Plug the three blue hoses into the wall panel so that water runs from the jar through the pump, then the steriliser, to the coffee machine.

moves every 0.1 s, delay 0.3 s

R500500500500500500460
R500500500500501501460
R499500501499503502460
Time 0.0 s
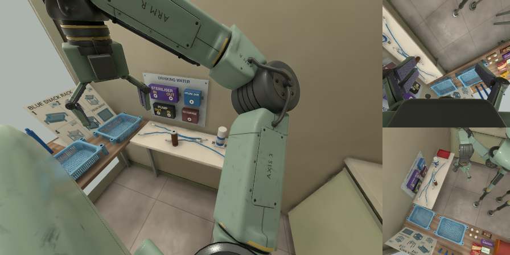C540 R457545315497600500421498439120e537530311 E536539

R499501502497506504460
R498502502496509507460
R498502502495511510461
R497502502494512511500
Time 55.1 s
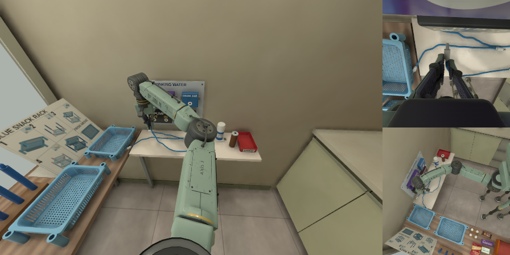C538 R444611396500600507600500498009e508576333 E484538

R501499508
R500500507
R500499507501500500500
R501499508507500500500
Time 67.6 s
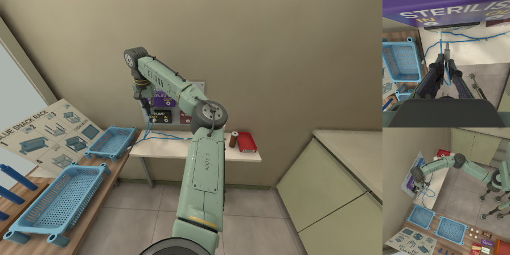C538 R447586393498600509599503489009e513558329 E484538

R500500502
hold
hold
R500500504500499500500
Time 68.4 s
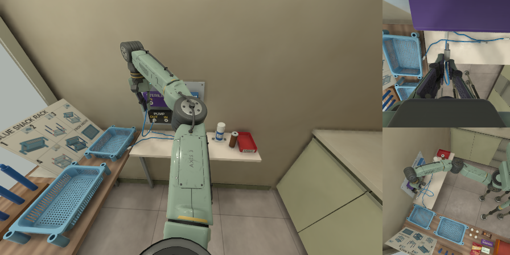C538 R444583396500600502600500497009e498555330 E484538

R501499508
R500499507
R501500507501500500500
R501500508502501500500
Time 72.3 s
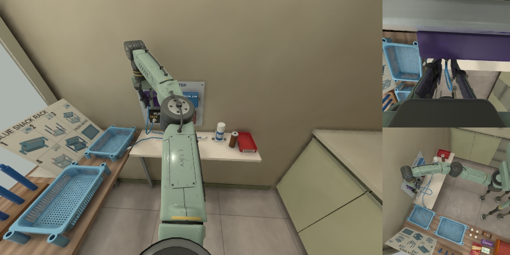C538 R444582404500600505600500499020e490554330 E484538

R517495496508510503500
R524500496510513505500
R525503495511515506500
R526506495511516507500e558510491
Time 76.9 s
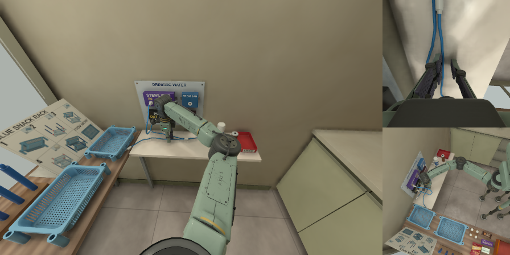C538 R468637394500600505496505400020e531589327 E484538

R524501493499497500500e519501490
R523501498499497500500e515498492
R518501501
R511501502
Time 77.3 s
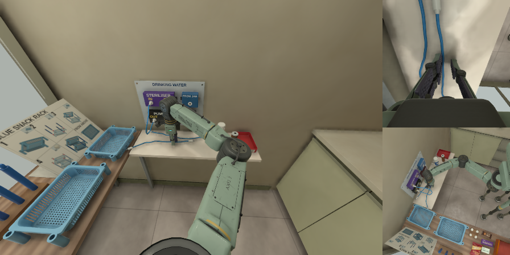C538 R475637390500600504498504400020e537590324 E484538

hold
hold
hold
R503499502500499499500
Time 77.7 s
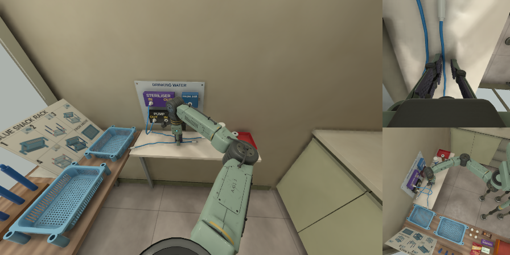C538 R482637390499600503500503400020e542590321 E484538

R507499503
R515499504500499500500
R522499503
R526499503500502500500
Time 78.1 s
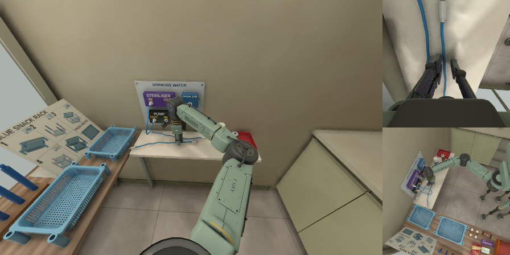C538 R482637390500600503501503400020e542590322 E484538

R524499502500503500500
R520500502500503500500e510498493
R516500501e508497495
hold
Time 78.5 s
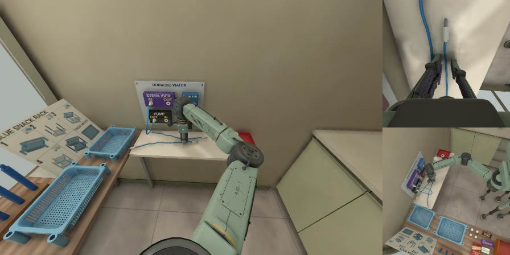C538 R491637391500600503500503400020e545590319 E484538

R503500500
hold
hold
R501501500
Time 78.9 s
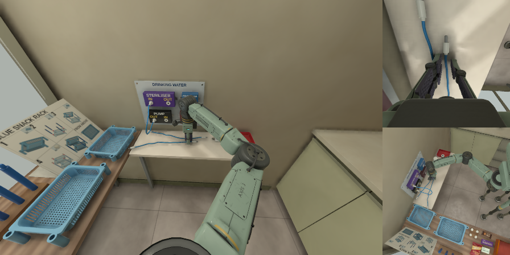C538 R496636392500600503498503400020e548589317 E484538

R503501500501500500500
R506501500
R508501500501501500500
R507501501501501500500
R505501501
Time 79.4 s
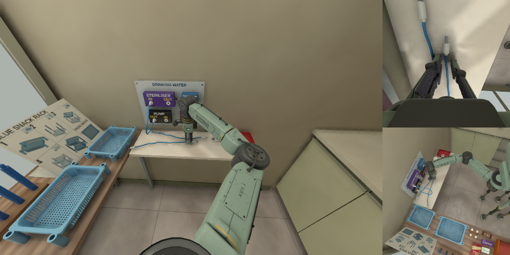C538 R497636392500600504498504400020e549590317 E484538

hold
hold
R500500500500500500480
hold
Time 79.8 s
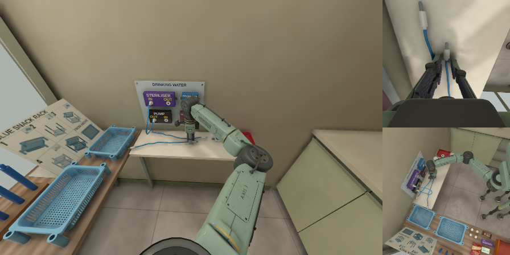C538 R500637392500600505497505400020e550590316 E484538

hold
hold
hold
hold
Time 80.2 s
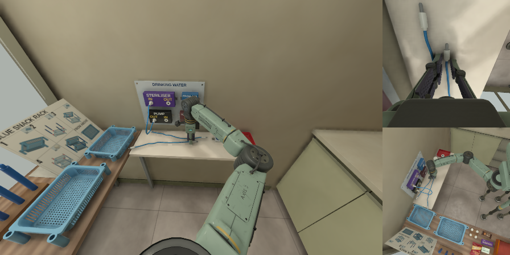C538 R500637392500600505497505400016e550590316 E484538

hold
hold
R500496499
R501492499
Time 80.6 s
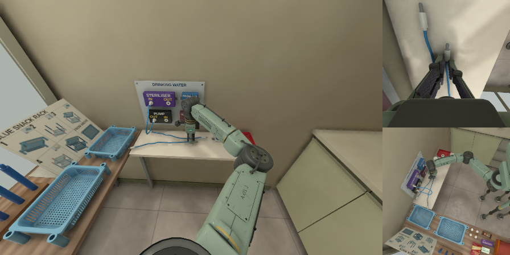C538 R500637392500600505497505400009e550590316 E484538

R502485500501499500500
R505481500503497500500
R511480501506493499500e512489491
R517480502508490499500
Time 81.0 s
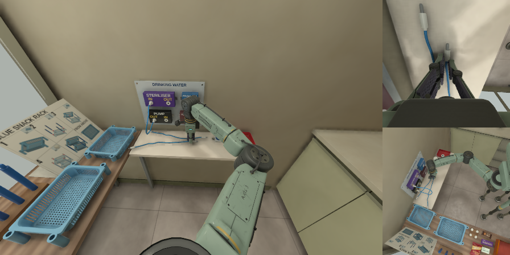C538 R500635392500600505497505400009e551590315 E484538

R522479504510487498500
R524478504511485497500
R525477504512484496500
R524477504511484496500
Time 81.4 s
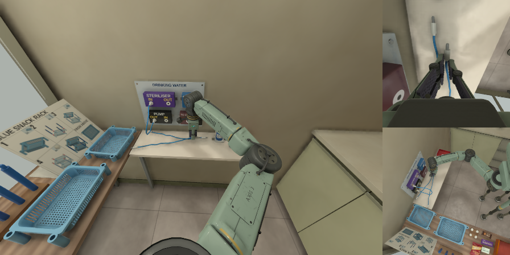C538 R504628392500599513506513401009e555586312 E484538

R523477505510484495500e518491481
R522476504510484494500e516489481
R522475504509483493500
R521475504507483493500
